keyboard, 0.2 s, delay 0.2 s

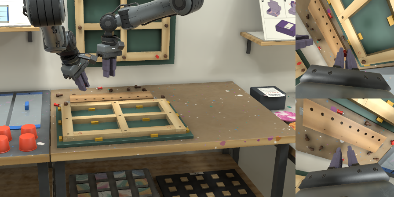R -148 508 1737, -2 100 -3, -72 -3 -70, 20. L -231 511 1581, 24 88 40, -46 47 -75, 11. Base. Camera 608, 1 33 94, 100 -2 0

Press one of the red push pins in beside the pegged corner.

R> f14 w14 e18 l1 L> a11 f7 s8 k8 j5 x11
